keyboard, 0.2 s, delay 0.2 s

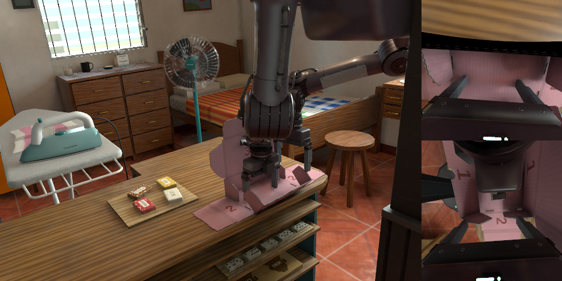R 229 476 1009, 0 100 -7, -60 6 79, 110. L 116 537 953, -3 100 3, 82 0 58, 110. Base. Camera 553, -3 35 94, 100 9 0

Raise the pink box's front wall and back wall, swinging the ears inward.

R> a4 r1 w5 i1 x1 L> a4 r23 s3
